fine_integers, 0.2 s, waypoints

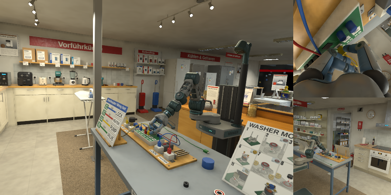R 744 62 70, 76 0 -64, 64 5 76, 0, tips 0 21 129, 17 0 155, 0 -18 96, -16 0 155. Base. Camera 1295 1003 467, -47 -87 -15, -88 47 5
74415,6153,7020,16502,17436,7707,0,0,2134,12876,1664,0,15484,0,-1847,9589,-1647,0,15487,0,0,0

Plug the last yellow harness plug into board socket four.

74492,6116,6800,16542,17466,7728,0,0,2871,12096,-213,0,14399,0,-2352,9863,199,0,14430,-9,0,3
